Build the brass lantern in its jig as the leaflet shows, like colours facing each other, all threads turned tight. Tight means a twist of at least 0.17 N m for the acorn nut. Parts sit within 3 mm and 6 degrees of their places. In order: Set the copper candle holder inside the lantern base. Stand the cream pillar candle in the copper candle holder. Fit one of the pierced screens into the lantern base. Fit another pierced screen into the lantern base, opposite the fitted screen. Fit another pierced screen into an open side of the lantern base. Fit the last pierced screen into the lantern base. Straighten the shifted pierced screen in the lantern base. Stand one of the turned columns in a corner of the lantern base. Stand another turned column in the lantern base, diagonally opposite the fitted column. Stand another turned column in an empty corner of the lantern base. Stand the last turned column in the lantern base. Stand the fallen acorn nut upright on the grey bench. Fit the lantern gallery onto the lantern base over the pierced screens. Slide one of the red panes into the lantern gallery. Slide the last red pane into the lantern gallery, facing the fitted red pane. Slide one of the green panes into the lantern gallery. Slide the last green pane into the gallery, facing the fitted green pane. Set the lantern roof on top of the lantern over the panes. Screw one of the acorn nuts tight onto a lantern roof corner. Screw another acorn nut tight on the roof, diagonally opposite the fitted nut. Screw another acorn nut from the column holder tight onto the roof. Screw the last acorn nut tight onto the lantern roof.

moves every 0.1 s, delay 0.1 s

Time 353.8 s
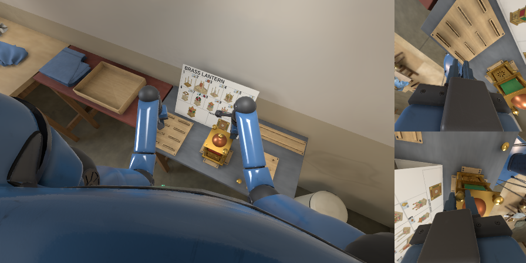C563 R543691341499600500474500403024e552645263 L456692355500600500599500517013e452649277

R500501500500552499510
R500501500500541499507
R500501500500522500500
R500501500500489500500
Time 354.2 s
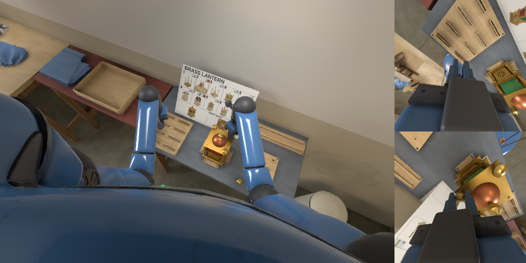C563 R543691341500600500416500446024e552645263 L456692355500600500599500517013e452649277

R500500500500460500500
R500499500500448500500
R500499500500446500500
R500500499500446500500
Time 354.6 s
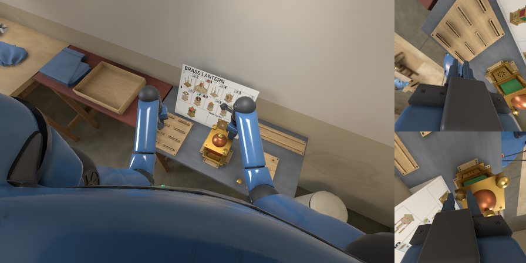C563 R543692341500600499447500415031e552645263 L456692355500600500599500517013e452649276

R500500499500446501500
R500500500500446501500
R500500500500445500500
R500500500500445500500
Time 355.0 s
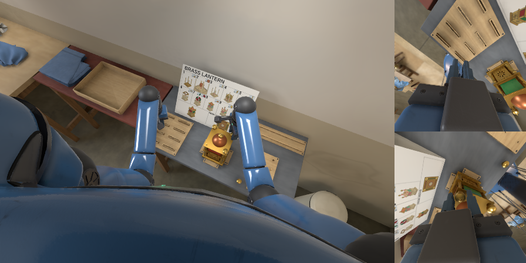C563 R543692341500600499527500404031e552645263 L456692355500600500599500517013e452649276

R500500500500446500500
R500499500500446500500
R500499500500446500500
R500500500500446501500
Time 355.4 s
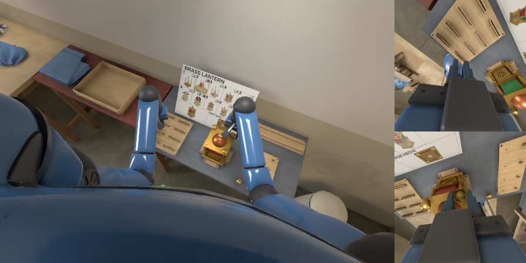C563 R543692341500600499590500456031e552645263 L456692355500600500599500517013e452649276

R500500500500446501500
R500500500501446500500
R500500499501446500500
R500500499500445500500
